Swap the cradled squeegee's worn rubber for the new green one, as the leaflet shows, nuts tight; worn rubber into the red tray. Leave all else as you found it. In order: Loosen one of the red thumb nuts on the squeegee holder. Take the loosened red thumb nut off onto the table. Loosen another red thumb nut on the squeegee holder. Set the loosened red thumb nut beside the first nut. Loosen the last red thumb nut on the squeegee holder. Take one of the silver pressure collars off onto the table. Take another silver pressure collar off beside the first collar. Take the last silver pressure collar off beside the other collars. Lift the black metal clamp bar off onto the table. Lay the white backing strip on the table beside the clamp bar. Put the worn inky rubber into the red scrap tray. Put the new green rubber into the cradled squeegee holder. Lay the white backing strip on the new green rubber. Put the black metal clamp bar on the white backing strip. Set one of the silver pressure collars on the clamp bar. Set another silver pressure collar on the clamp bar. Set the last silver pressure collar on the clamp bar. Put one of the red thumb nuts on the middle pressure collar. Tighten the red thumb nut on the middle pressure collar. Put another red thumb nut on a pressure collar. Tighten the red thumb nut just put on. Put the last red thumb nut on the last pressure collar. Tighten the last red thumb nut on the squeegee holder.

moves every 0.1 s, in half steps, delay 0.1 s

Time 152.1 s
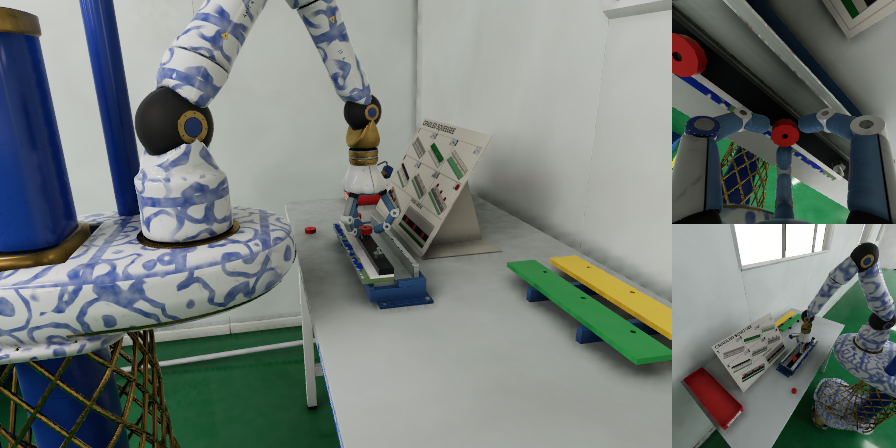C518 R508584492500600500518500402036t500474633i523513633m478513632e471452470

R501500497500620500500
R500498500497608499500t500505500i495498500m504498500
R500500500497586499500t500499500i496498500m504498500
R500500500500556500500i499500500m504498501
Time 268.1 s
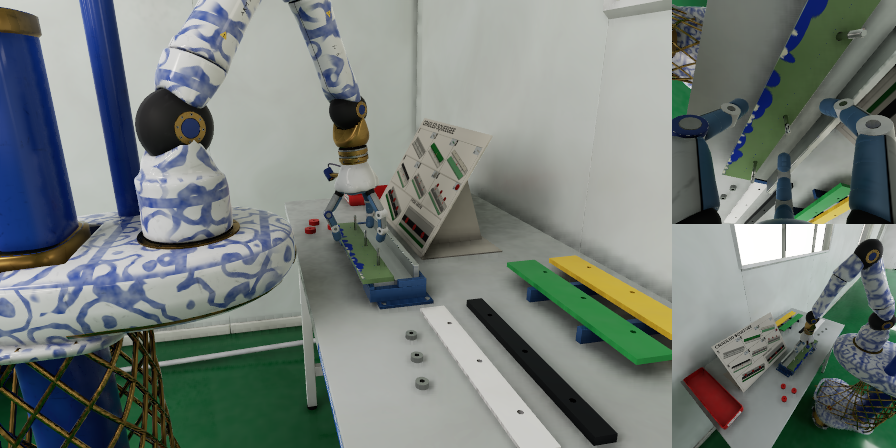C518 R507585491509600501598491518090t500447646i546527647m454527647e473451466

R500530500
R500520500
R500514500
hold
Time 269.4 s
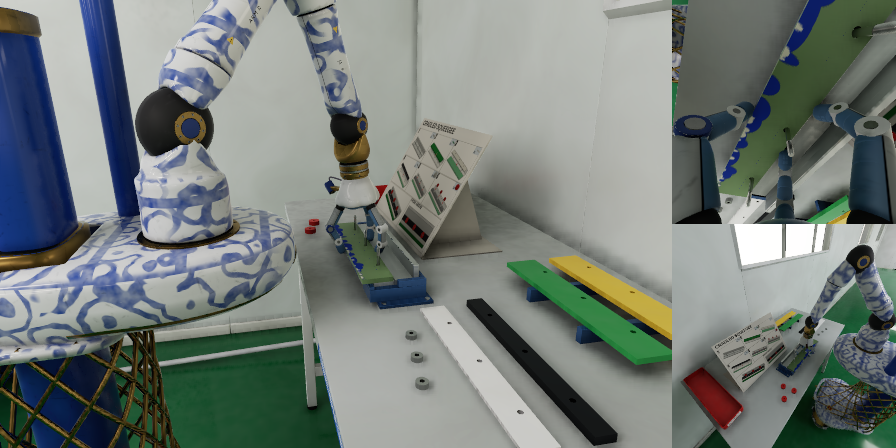C518 R507590492509600502598491518071t500455646i535523644m465524644e476454468

Rm517486494
Rt500520495i490487496m510487496
Rt500519495i494487497m507486497
Ri495486497m506486497
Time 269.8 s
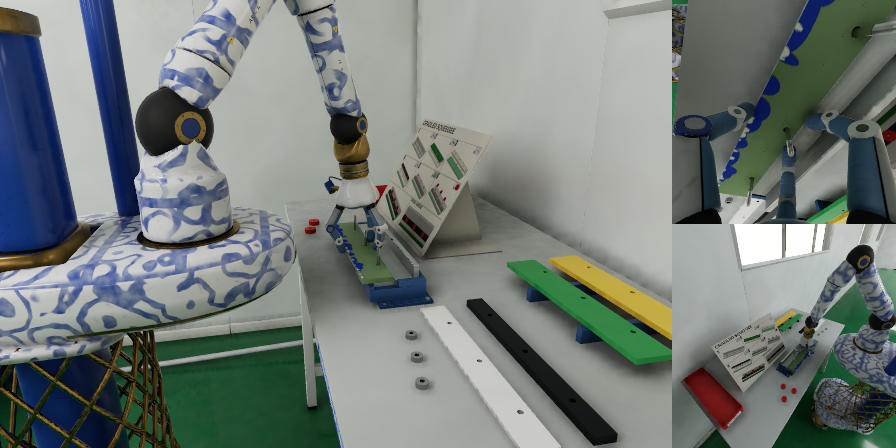C518 R507590492509600502598491517059t500455645i525522642m475522642e476454468

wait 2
R499492498i496485497m505485497
R499480498
R499464498
R500452500t500520495i497484497m504484497
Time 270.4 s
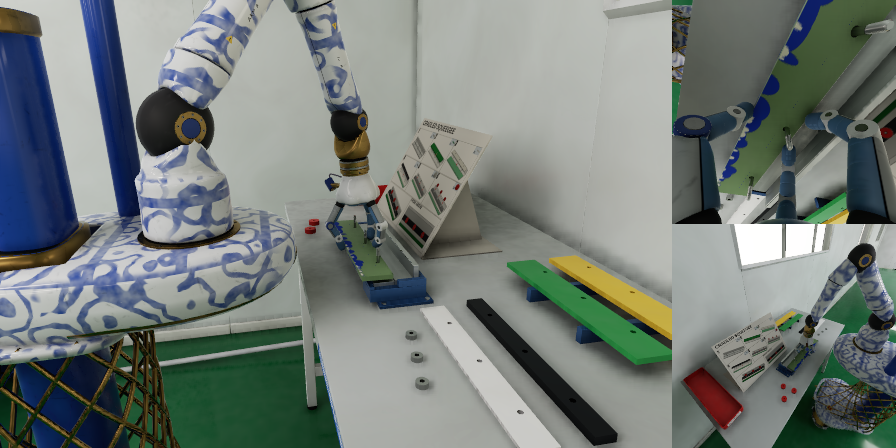C518 R507586491509600502598491517058t500454645i525521642m475522642e474452466

R500448500
R500448500
R500456500i498485496m502485496
R500466500
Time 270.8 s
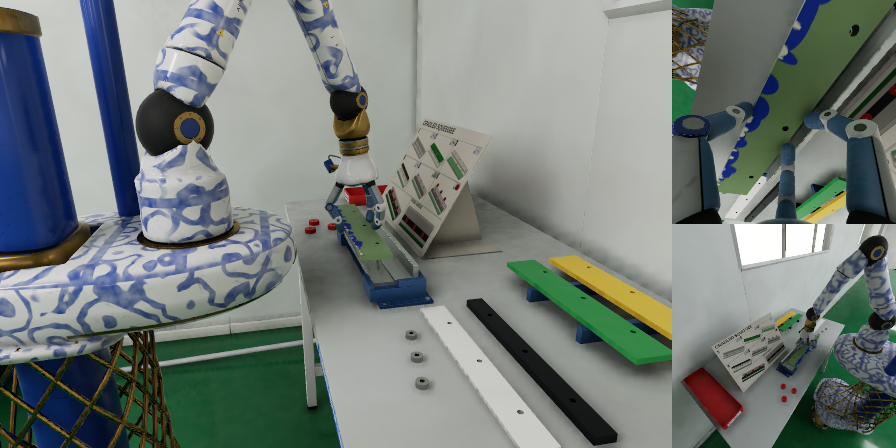C518 R507576491509600502598491517058t500453645i525520643m475521643e468446460

R500482500
R500492500i499485497m501485497
R500498500
hold
Ri500485497m500485497
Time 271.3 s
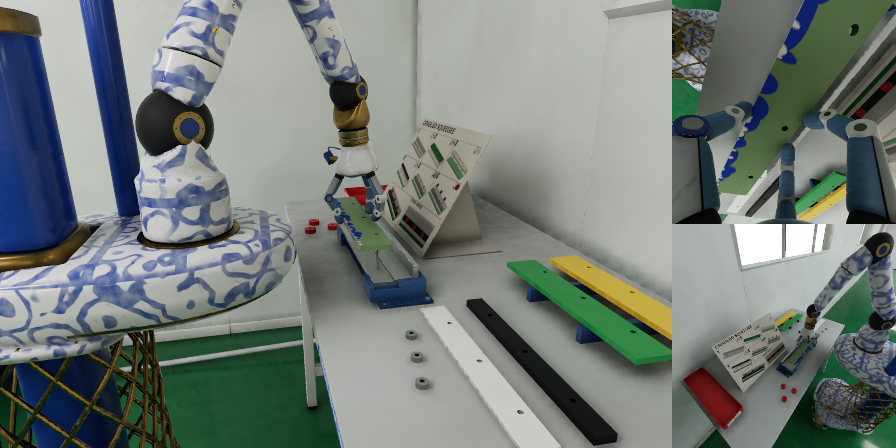C518 R507574491508600502598491518058t500453645i525520642m475520642e467445459

B500503500
B501509500
B503516500
B504523500
B504529500
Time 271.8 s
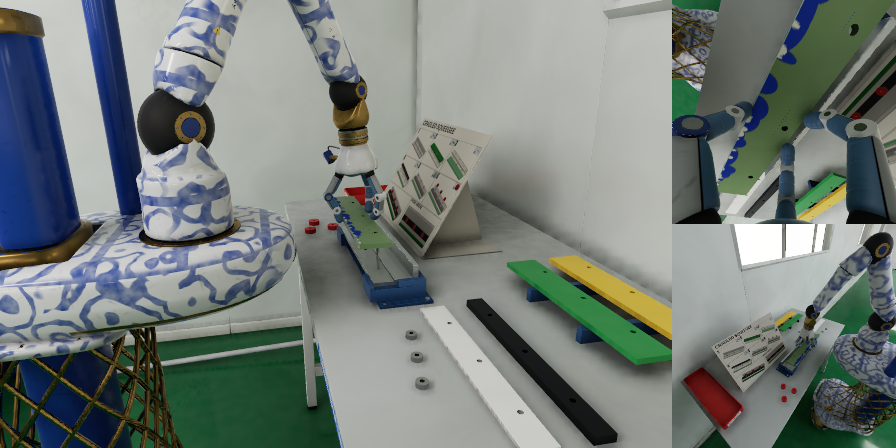C518 R507574496508600502598491518058t500453645i525520642m475520642e467445465

B504535500
B505540500
B507545500
B507549501
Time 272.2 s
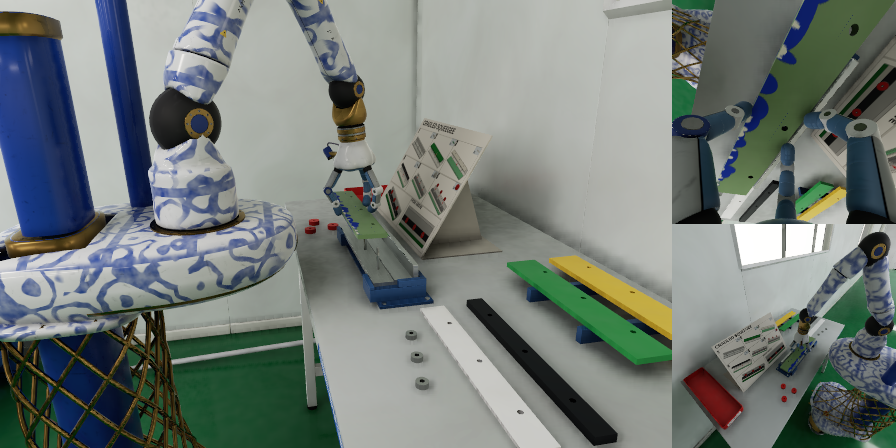C518 R506574512508600502598491518058t500453645i525520642m475520642e466445482

B507552501
B508555500
B508557500
B508557500
